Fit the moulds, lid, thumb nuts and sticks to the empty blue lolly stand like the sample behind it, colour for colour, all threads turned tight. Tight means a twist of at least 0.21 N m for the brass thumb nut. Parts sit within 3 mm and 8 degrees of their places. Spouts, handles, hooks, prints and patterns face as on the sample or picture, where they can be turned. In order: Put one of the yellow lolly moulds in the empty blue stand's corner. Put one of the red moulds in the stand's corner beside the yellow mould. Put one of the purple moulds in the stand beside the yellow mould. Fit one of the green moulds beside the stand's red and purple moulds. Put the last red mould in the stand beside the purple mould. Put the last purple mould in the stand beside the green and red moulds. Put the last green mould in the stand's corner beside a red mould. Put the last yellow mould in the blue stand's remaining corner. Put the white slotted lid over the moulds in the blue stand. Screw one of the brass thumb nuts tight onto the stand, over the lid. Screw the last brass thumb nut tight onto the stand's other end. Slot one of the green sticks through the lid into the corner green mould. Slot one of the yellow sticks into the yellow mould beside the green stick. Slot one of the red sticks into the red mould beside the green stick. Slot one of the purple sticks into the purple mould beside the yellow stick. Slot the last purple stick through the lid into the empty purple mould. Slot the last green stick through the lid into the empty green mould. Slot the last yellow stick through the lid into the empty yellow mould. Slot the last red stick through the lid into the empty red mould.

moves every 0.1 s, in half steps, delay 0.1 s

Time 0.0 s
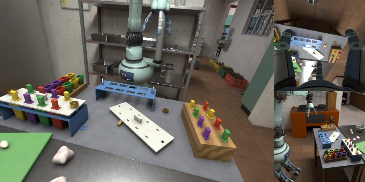C527 R528508438500600501585500447142t500418647i571541647m429541647e496438518

hold
B501501501
B503505503
B505510506
B508516509
B511520511
B514524514
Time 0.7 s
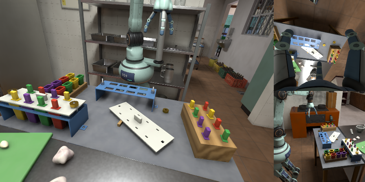C527 R532507435500600501586500449142t500418647i571541647m429541647e499438514

B515528516
B516531517
B518534519
B519535520
B520537522
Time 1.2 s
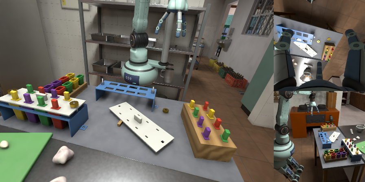C527 R547508422500600501589500454142t500418647i571541647m429541647e509438499

B520537521
B520537521
B519537521
B518535520
B517532519
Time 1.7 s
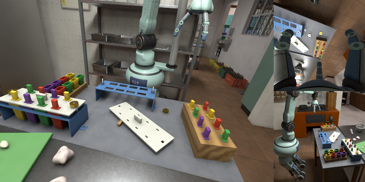C527 R570508405500600501593501462142t500418647i571541647m429541647e527438478

B516529517
B514526515
B512522512
B509518510
B507513508
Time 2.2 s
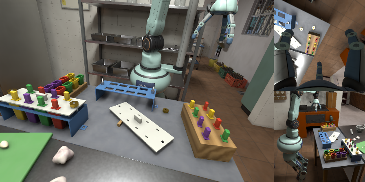C527 R585508396500600501594501467142t500418647i571541647m429541647e536438468

B504507505
hold
hold
hold
hold
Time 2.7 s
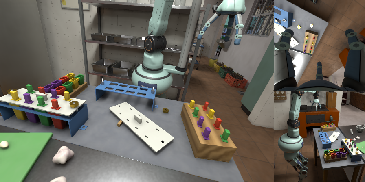C527 R588507395500600501595500469142t500418647i571541647m429541647e539438465

hold
hold
hold
R489510494500496500500t500507500i494497500m506497500
R475522487500490500500t500512500i490494500m510494500
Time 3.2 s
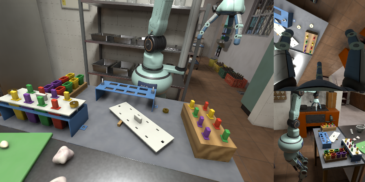C527 R588508394500600501595500469142t500418647i571541647m429541647e539438465

R452538476500482500500t500511500i490494500m510494500
R436552467500476500500t500509499i491495499m509495499
R425562463500472500500t500506500i491495500m509495500
R420566460500470500500t500505500i490495500m510495500
R420564460498470500500t500505500i490494500m510494500
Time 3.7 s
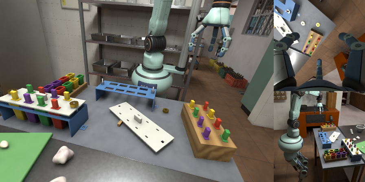C527 R571522386501600501600499492110t500435647i553531647m447531647e537439463

R418566460498470502500t500507500i490494500m510494500
R418566460498470502500t500508500i490494500m510494500
R419566458498470502500t500508500i490494500m510494500
R419568458498470502500t500508500i490494500m510494500
R420566460500470500500t500508500i490494500m510494500
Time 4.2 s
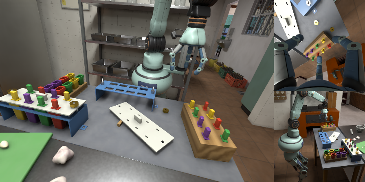C527 R548540375500600501598500520079t500446647i538522647m462522647e534442453

R420566460500470500500t500509500i489494500m511494500
R420566460498470502500t500511500i489494500m511494500
R420566460498470502500t500512500i489494500m511494500
R420566460498470502500t500512500i495497500m505497500
R419566458498470500500t500512500i496497500m504497500
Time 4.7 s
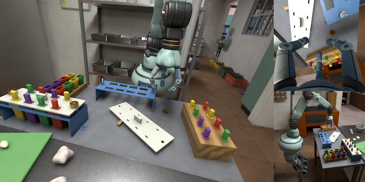C527 R527558365500600501589499546045t500463647i524514647m476514647e529450438

R421568458498470500500t500512500
R429570464498474502500t500507498i489493496m511493496
R438570470498478502500t500504500i499500500m501500500
R463558481500486500500t500502500
R486544491498494500500
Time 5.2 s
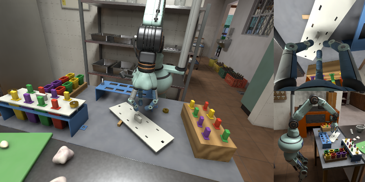C527 R510575357500600501577499564030t500474646i518510646m482510646e522460427

R500524498498498502500
R502506500
hold
hold
R500512500
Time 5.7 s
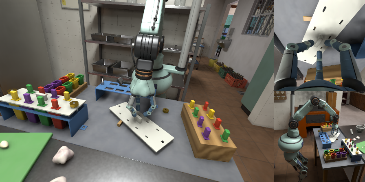C527 R509579356500600501576500565034t500475646i521513647m479513647e521463423

R500526502500500498500t500505500i495497500m505497500
R500532502
R500530500t500505500i495497500m505497500
R500518500t500505500i495497499m505497499
R500506500t500505500i495497499m505497499
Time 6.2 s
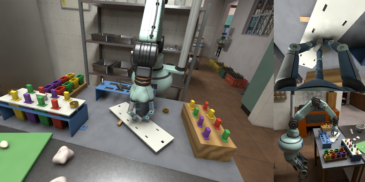C527 R509586356501600501576499565021t500481646i516509647m484509647e520466421

Rt500505500i495497500m505497500
Rt500499500m500499500
Ri496497500m499500500
Ri495496499
Ri495496500
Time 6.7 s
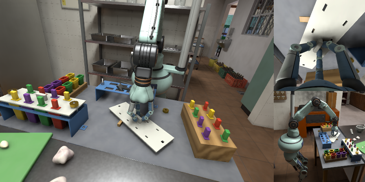C527 R509586356500600501576499565016t500481647i511507647m486508647e520466421

Rt500505498i495497497m505497498
R500498500t500513494i488492491m514492492
R500488500t500520490i481488485m521488486
R500476500500498500500t500520489i482486485m519488486
R500478500500488500500t500520489i484486487m514489490
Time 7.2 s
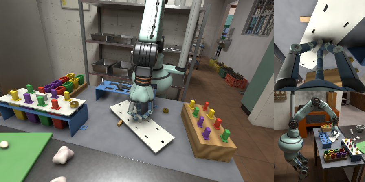C527 R509584356501600501576499565006t500483646i505506644m493506643e520466421

R500488500500476500500m516489488
R498496500500470500500t500519490i485485488
R498500500500466500500
R498506502500472500500
R500512502500480500500t500515493i488489491m512491492
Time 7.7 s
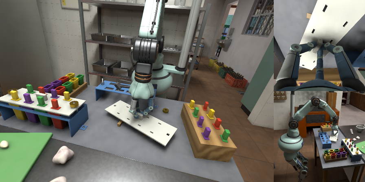C527 R509582356501600501558499582006t500484646i505506645m494506643e520464422

R500516500500490500500t500505498i496496498m504497498
R500518498t500499500i501501500m499501500
Rt500497500i503502500m497502500
R500502500t500496499i504502499m496502499
Rt500492499i513505500m491504501
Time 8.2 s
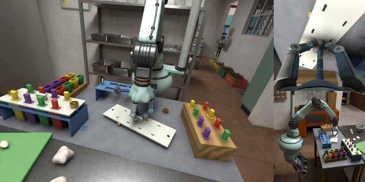C527 R509586356501600501552499585012t500480647i507508645m492508644e520466421

Rt500494500i513505501m490504502
Rt500498501m491503503
R500494500i505501502
R500480500i502500501
R495462503t500501500
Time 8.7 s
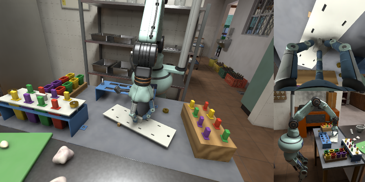C527 R509584356501600501553499585031t500475647i521512647m480512646e520465422

R484440512500504500500m499500500
R466434524500514500500t500491500i508505500m491505500
R443452537500524500500t500487500i511506500m488507500
R421474550500530500500
R412484556500534500500i506503500
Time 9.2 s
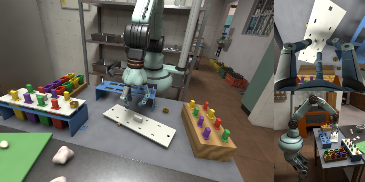C527 R497571364501600500565500576053t500464647i529517647m470517646e517457431

R410488556502536500500
R412490558502534502500
R410490558500534502500
R410490558500536500500
R408490559502536500500
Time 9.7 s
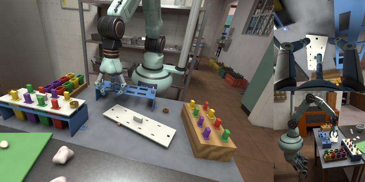C527 R475568378501600500585499553058t500463647i532518647m468518646e510454438

R410488556502534502500
R412488556500534502500
R410490558500536502500
R408490559502536502500
R408490559502534502500
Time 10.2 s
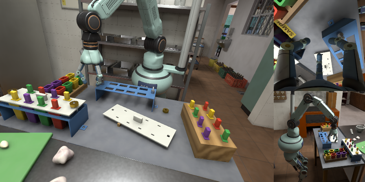C527 R451565394501600500597499522058t500463647i532518647m468518646e501453445

R410490556500534502500
R410490558500536500500
R416494555500534500500
R430504546502528502500
R449516531502518502500
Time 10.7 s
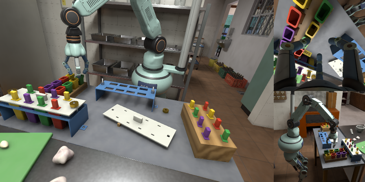C527 R426564411501600500599499488058t500463647i532518647m468518646e489456450

R475526516500510502500
R491528506
R498516500
hold
hold
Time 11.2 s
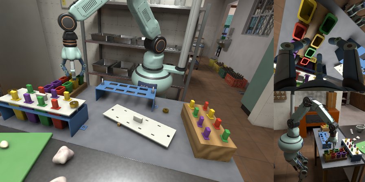C527 R423569413500600501599500484058t500463647i532518647m468518646e486459450

R502512500
R502524502t500505500i496498500m504498500
R502528502500500498500
R502524502t500505500i496498500m504498500
R502516500t500505500i496498500m504498500
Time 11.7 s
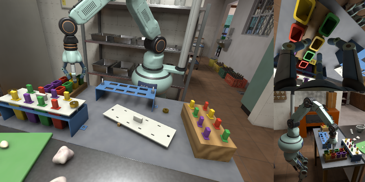C527 R423573413501600500599499484050t500467647i529517647m471517646e484460449

Rt500505500i496498500m504498500
Rt500505500i496498500m504498500
Rt500501500i496497500m503498500
Rt500503499i497498499
Rt500508497i492495497m507495497
Rt500514495i487492494m513491494
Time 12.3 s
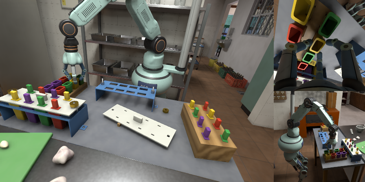C527 R423575413501600500599499484042t500471647i524515647m475515647e484461449

Rt500515494i486490493m514490493
R500496500t500516495i489490495m511490495
R500482500t500516494i494490496m507491496
R500462500t500515495i495490497m505490497
R500434502t500515494i496490497
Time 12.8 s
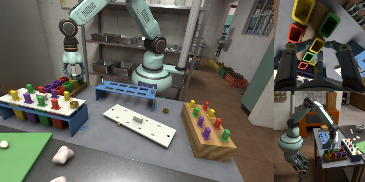C527 R423573413501600500599499484031t500472647i517513644m483513644e484460449

R502412502
R504400499500502500500i497488497m504489497
R512404497500508500500
R538428496500520500500
R566454492500532500500t500516494i497489497m502489497
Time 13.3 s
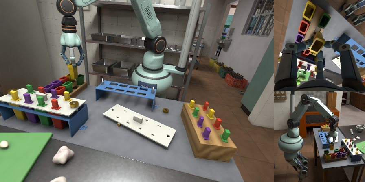C527 R425549413500600500598500480031t500471647i518512645m483513644e495451455

R586478490502542498500
R596492488502548498500
R597500487502550500500t500517494i498489497m501488497
R599500487502552500500
R598500489500550498500
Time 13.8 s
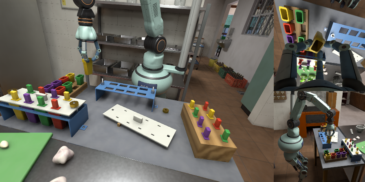C527 R447544410500600501584500445031t500471647i518512645m483512644e508444459

R600500489500552498500i500489497m501489497
R597500487502550498500t500517494i490493495m509493495
R597500487502550498500
R599502487502552500500
R597500487500550500500i494491496m507491496
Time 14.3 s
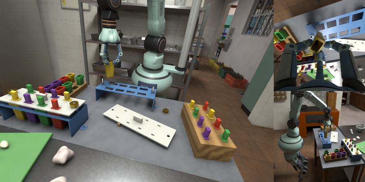C527 R476544406501600502545501411029t500472647i515513644m484513644e523439466

R597500487500550498500
R597500487502550498500
R599500487502550498500
R597502487500550500500i495490496m505490496
R586516490500544500500
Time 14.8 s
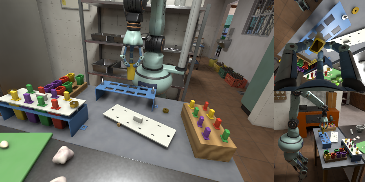C527 R500544403501600503505503400029t500472647i514513644m485513644e528437471

R566532492500534498500
R537540492500520498500i496489496
R515540495502508498500
R504524499i494492496m507492496
R500508500
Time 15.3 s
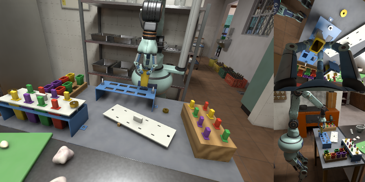C527 R515553401501600504478504402029t500472647i515513644m485513643e528438467

hold
hold
R498510502500502500500
R499524506502502502500
R499536504
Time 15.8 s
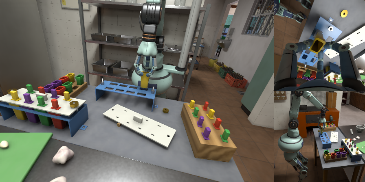C527 R515554401502600504478504403029t500472647i514513644m485513643e528438466

R500544500
R500556500
R500562500
R500554498
R500540500t500515494i494493496m506493496
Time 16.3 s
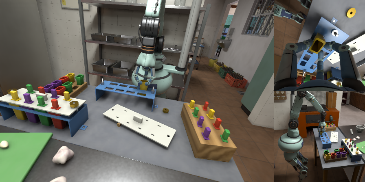C527 R515569402501600505478505403029t500472647i514513644m486513643e526442455

R500522500t500511496i498495499m502495499
R500510500t500502498i506500501m494500501
Rt500497499i512503503m488503503
Rt500496500i513504503m487504503
Ri513502502m488502502
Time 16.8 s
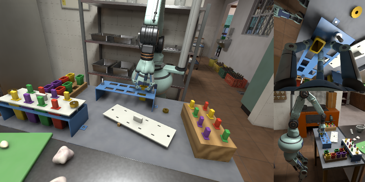C527 R515573402501600505478505403038t500470646i521515645m479515645e525443453

Ri510501502m492501502
Ri509500501m494500501
R502494500i509500501
R502478502
R494462499500504500500t500495500i512501501m496503500
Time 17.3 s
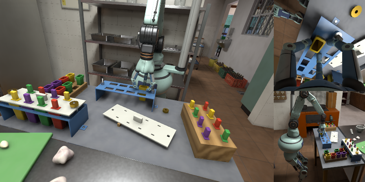C527 R514573402501600504477505403049t500468647i527518646m470516647e525443453

R475452497500512500500i512501500m498502500
R451458492500520502500i504501500m499502500
R428478487500528502500i497501500
R415494486500536502500i494500500
R409500485500540502500
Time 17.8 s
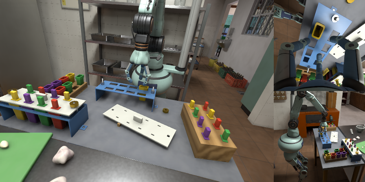C527 R502563400501600504460504408060t500463647i536519647m468518647e522442457

R411500484498538502500
R411500484498538502500
R411500486499538504500
R411500484499538504500
R411498484498538502500
